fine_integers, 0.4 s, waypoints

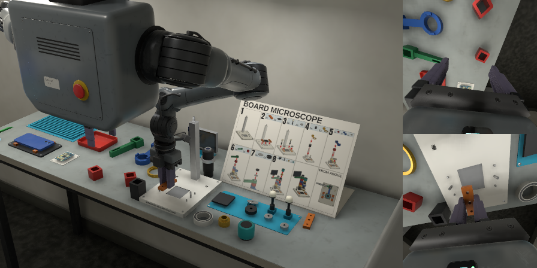R 287 20 66, 0 0 -100, -5 -100 0, 21. L 314 327 139, 0 0 -100, -100 3 0, 94. Base. Camera -789 -844 914, 74 50 -44, 55 -83 -2
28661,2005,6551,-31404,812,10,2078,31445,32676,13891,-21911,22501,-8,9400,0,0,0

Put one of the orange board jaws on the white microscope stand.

31669,6113,5792,-31359,154,114,1079,31500,32589,13912,-21918,22511,-35,9400,-24,-9,-1
